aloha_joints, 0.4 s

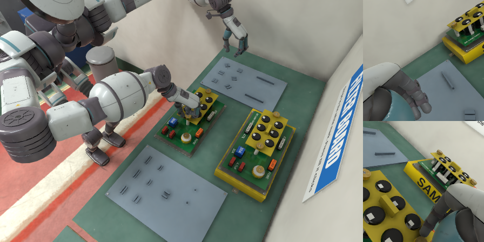R joints 144 29 -105 114 63 -62 73, 725 75 894, 3 1 -100, 93 37 3, 15, tips 21 33 153, 24 82 155, 9 56 87. L joints 148 81 -99 108 79 -67 30, 726 487 975, 1 -1 -100, -100 0 -1, 29, tips 22 -33 153, 34 -82 155, 9 -83 154. Torso joints 269. Base. Camera 1031 -477 1721, -31 50 -81, 84 54 2
[2.588, 1.411, -1.734, 1.887, 1.384, -1.167, 0.523, 0.24, 0.022, -0.033, 0.153, 0.034, -0.082, 0.155, 0.009, -0.083, 0.154, 2.511, 0.507, -1.835, 1.987, 1.102, -1.088, 1.281, 0.13, 0.021, 0.033, 0.153, 0.024, 0.082, 0.155, 0.009, 0.056, 0.087, 0.269, 0.000, 0.000, 0.000]

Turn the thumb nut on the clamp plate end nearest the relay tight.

[2.588, 1.411, -1.734, 1.887, 1.384, -1.168, 0.523, 0.25, 0.022, -0.033, 0.153, 0.034, -0.082, 0.155, 0.009, -0.082, 0.154, 2.511, 0.507, -1.836, 1.988, 1.101, -1.089, 1.282, 0.00, 0.005, 0.045, 0.153, 0.041, 0.071, 0.155, 0.009, 0.056, 0.087, 0.269, 0.000, 0.000, 0.000]
